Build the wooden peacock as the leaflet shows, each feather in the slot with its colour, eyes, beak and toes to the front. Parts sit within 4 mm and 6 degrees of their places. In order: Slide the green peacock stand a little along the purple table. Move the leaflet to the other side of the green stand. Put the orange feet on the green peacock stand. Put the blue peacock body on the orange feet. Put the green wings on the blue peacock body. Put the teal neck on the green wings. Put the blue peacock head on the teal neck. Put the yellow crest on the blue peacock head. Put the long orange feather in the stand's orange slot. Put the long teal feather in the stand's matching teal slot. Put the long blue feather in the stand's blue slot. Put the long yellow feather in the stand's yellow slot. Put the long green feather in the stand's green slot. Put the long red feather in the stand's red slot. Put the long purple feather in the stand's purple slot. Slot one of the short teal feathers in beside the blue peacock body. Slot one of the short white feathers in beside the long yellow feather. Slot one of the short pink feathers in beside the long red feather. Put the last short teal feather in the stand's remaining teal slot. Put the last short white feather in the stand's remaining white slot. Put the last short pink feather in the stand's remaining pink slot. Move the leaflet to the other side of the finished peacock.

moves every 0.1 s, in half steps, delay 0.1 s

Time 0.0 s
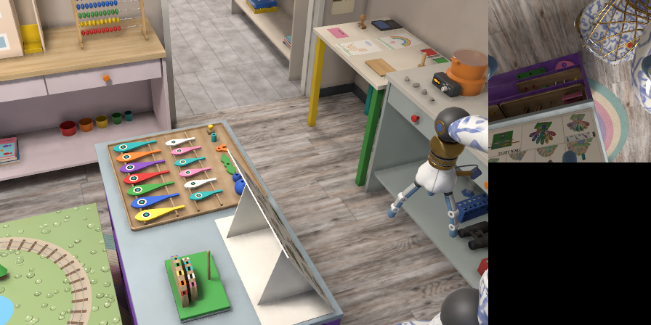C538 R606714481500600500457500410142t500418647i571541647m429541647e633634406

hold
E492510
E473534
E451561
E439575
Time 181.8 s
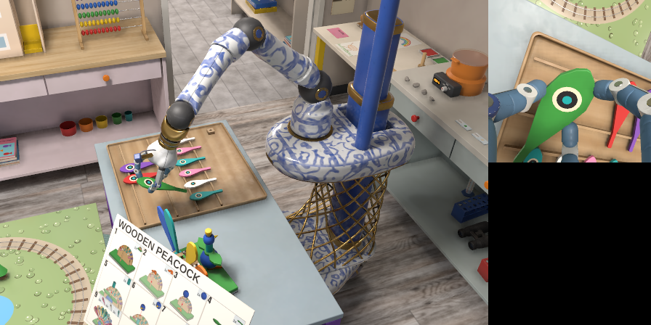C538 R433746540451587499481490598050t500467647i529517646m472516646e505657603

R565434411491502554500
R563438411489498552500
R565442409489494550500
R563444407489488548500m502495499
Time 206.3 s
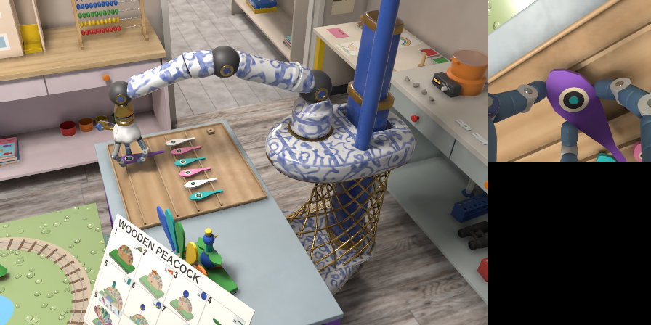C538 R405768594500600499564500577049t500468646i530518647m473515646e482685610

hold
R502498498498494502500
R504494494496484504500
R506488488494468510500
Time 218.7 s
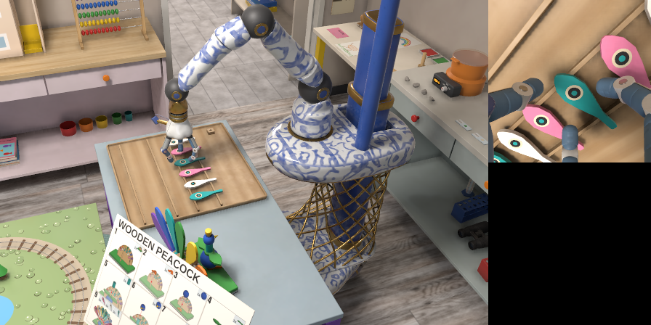C538 R445770603499600499581501559059t500463647i533519646m468519646e506653612

R500508498
R500512498
R500518498i498499500m502499500
R500524500t500505498i493496498m506496498
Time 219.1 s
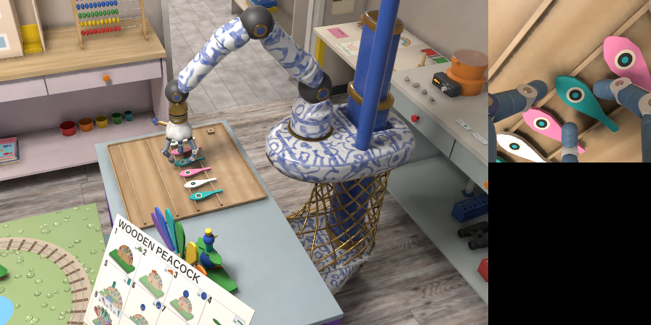C538 R445772603499600499581501559050t500468646i529517646m472516646e505655611

R498526500t500501500i499500500m501499500
R500520500i500500501m499500501
R500512500t500498501
hold
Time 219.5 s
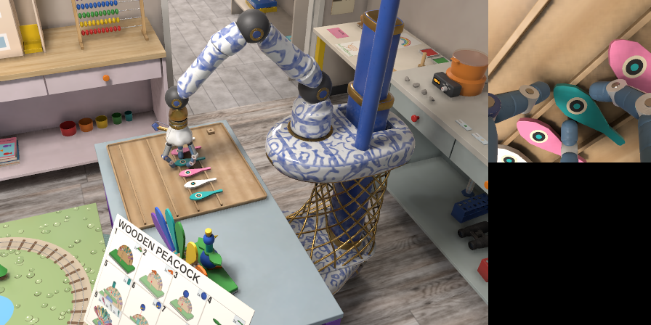C538 R445777603500600499581501559046t500469646i527516646m473515646e502657610

R500500500
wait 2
R500500500t500502500i497498500m503498500
Rt500505500i495497500m505497500
Rm505497500
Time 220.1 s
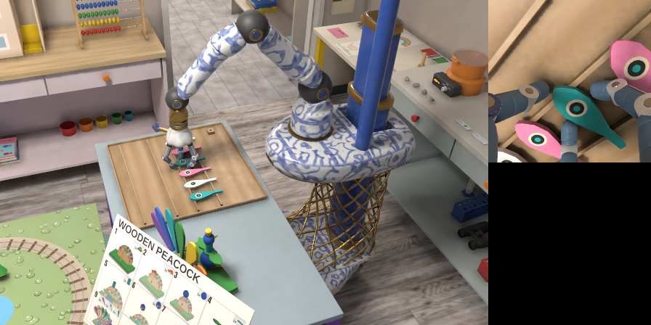C538 R445777603499600499581501559045t500470646i526515647m474515647e502657610

Rt500505500i495497500m505497500
Rt500505500i499499499m505497499
Rt500502499i496498498m505498498
Rt500504498i491495496m508496496
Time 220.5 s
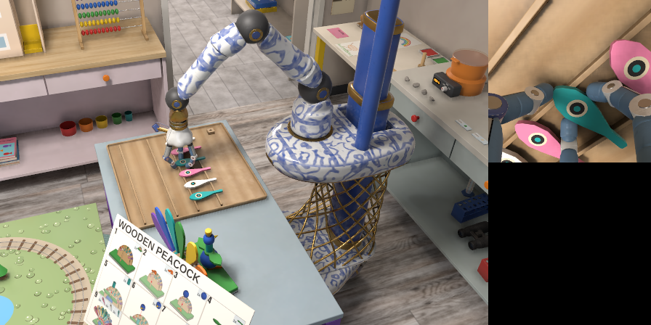C538 R445777603499600499581501559036t500475647i524514647m478512647e502657610

Rm507497497
Rm506498498
R500494500m506499498
R500488500i492496497
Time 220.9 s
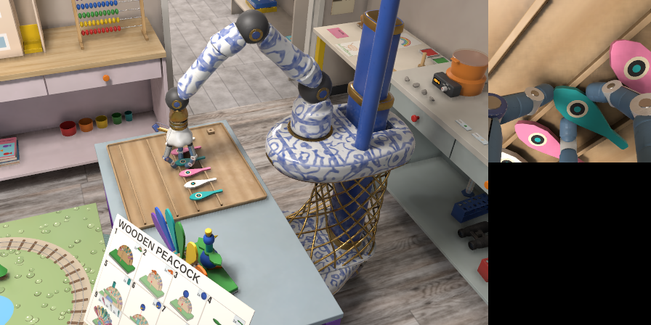C538 R445777603499600499581501559035t500475646i524513646m478511646e502657610

R500482500m507499498
R500478500
R500472500
R500470500
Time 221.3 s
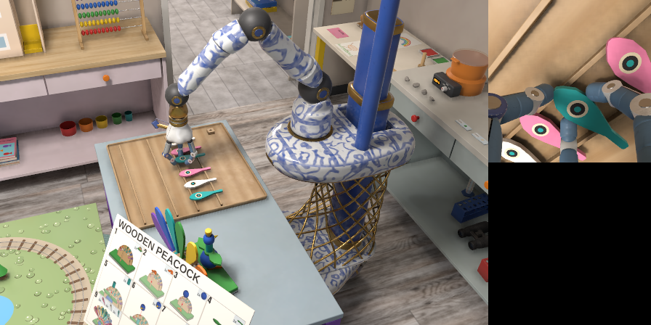C538 R445772603499600499581501559035t500475646i524513646m478511646e505654611

R500474502
R500480500
R500488500
hold
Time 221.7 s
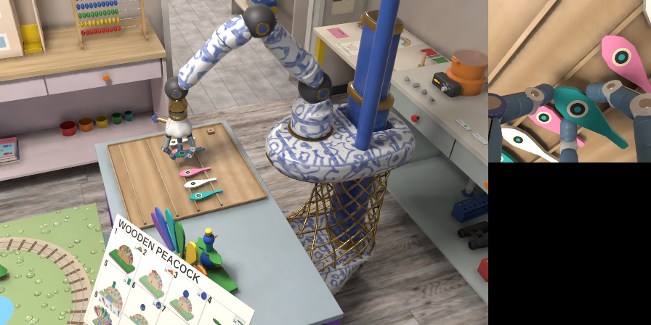C538 R445768603499600499581501559035t500475646i524513646m478511646e507652612

hold
R502494484496498504500
R506484464492496510500m507500498
R511470438486492520500
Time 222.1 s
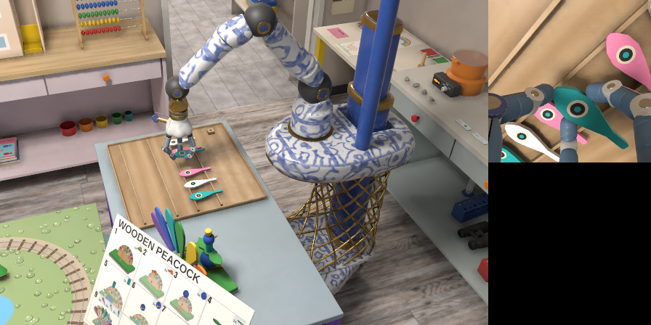C538 R445766599496600496580506560035t500475646i524513646m479511646e509651612

R513462414480490526500
R515456396478488532500
R515452386476488538500
R517450382474488540500
